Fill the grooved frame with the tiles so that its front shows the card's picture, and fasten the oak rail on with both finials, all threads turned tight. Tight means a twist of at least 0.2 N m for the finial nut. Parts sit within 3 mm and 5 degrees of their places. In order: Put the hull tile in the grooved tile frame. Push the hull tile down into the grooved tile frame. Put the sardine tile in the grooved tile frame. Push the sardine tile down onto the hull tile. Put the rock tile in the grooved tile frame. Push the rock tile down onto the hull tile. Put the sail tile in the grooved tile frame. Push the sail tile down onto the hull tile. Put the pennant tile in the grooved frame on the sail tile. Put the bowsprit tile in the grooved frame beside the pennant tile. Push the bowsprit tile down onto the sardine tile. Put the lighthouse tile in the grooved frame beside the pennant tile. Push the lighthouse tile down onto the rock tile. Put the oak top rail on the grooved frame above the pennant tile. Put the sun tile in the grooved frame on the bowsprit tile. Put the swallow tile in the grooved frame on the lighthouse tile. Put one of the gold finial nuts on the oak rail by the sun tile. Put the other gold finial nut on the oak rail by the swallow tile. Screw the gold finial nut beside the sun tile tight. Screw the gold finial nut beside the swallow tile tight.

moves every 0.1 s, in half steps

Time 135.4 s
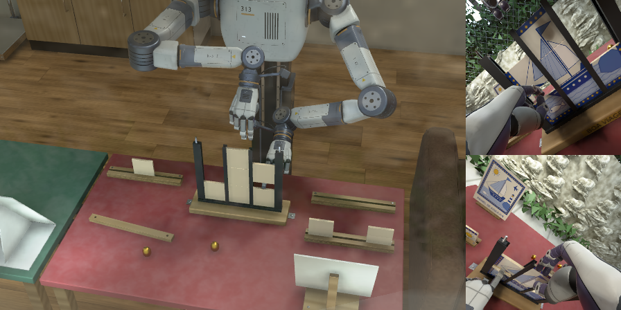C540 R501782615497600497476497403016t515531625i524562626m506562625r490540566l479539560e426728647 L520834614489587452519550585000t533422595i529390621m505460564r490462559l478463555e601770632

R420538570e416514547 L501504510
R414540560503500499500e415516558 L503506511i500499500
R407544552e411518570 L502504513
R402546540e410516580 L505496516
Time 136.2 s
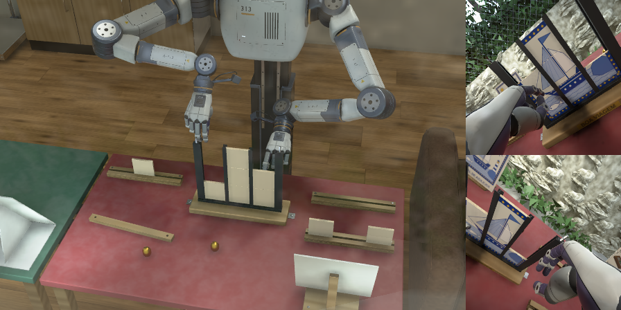C540 R465800633498600498477498403016t515531625i524562626m506562625r490540566l479539560e392733677 L520830623488587452520550584000t533422595i529390621m505460564r490462559l478463555e600772632

R400548524503500499500 L413468525498514499500e429510484
R397548525 L390474517498516499500e413512484
R398548523 L389476514500516500500e415508487
R400548524 L393478511500516500500e419504489
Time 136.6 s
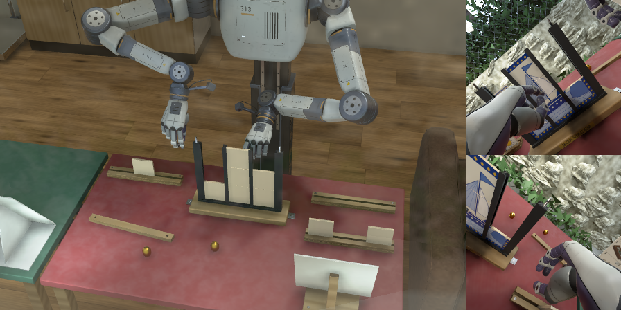C540 R445809638499600500477499403016t515531625i524562626m506562625r490540566l479539560e382733700 L501824627484587453529550582000t533422595i529390621m505460564r490462559l478463555e585774629

R401546525 L401480505500516500500e428498490
R401546525501500498500 L426490484500512500500e453490490
R402546524 L453500465e476486489
R404544520 L474506456
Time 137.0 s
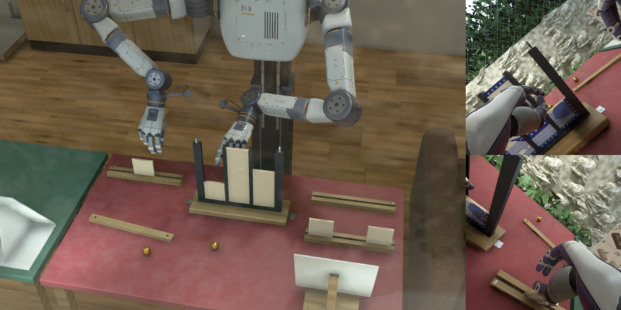C540 R426818643499600500478500403016t515531625i524562626m506562625r490540566l479539560e379731719 L485822625481587454535550579000t533422595i529390621m505460564r490462559l478463555e575773628

R413542520 L487506461501502503500
R434530516 L495504476
R455520511
R478510506 L500500500
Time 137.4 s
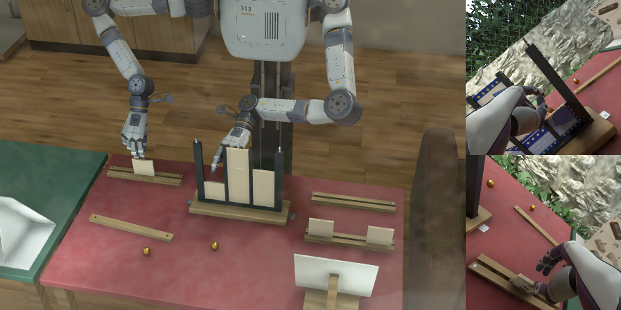C540 R412825646499600500478500403016t515531625i524562626m506562625r490540566l479539560e379730728 L483823620479587455535550579000t533422595i529390621m505460564r490462559l478463555e575771627

R492504502500500500500
hold
hold
hold
R500516500
